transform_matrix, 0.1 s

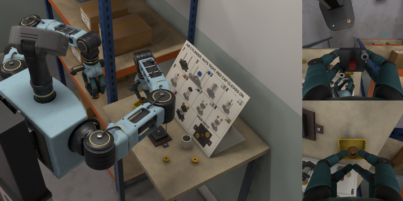R 526 42 77, 8 3 -100, -4 100 3, 22, tips 19 -18 131, 19 20 131, -19 7 127, -19 -7 127. L 330 135 194, 0 0 -100, 25 97 0, 52, tips 19 33 131, 19 -35 131, -19 -35 131, -19 34 131. Base. Camera -340 -859 1255, 51 51 -69, 71 -70 1
right matrix: -0.996 -0.042 0.080 0.526 -0.040 0.999 0.031 0.042 -0.081 0.028 -0.996 0.077; gripper: 0.022; thumb: 0.019 -0.018 0.131; index: 0.019 0.020 0.131; middle: -0.019 0.007 0.127; ring: -0.019 -0.007 0.127
left matrix: -0.967 0.253 -0.004 0.330 0.253 0.967 -0.002 0.135 0.004 -0.003 -1.000 0.194; gripper: 0.052; thumb: 0.019 0.033 0.131; index: 0.019 -0.035 0.131; middle: -0.019 -0.035 0.131; ring: -0.019 0.034 0.131
base: 0.000 0.000 0.000

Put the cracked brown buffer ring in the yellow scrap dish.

right matrix: -0.996 -0.042 0.080 0.526 -0.040 0.999 0.031 0.042 -0.081 0.028 -0.996 0.069; gripper: 0.007; thumb: 0.019 -0.010 0.128; index: 0.019 0.008 0.127; middle: -0.019 0.006 0.127; ring: -0.019 -0.006 0.127
left matrix: -0.967 0.253 -0.004 0.329 0.253 0.967 -0.002 0.134 0.004 -0.003 -1.000 0.195; gripper: 0.037; thumb: 0.019 0.018 0.128; index: 0.019 -0.010 0.125; middle: -0.019 -0.009 0.125; ring: -0.019 0.010 0.125
